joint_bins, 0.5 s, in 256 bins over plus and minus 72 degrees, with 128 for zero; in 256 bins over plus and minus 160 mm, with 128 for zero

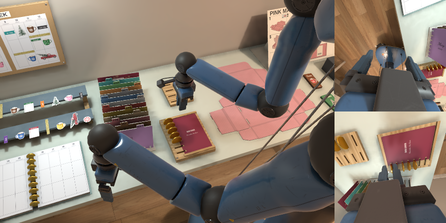R joints 23 -10 108 0 -99 128, 352 -328 125, 0 0 -100, -49 87 0, 18. L joints -16 15 95 0 -110 16, 505 93 214, 0 0 -100, 0 -100 0, 94. Torso joints 817. Base. Camera 304 477 1035, 8 -64 -77, -99 -17 3

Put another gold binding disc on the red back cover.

158 145 110 128 129 98 48 128 128 128 128 128 128 255 128 128 128 128
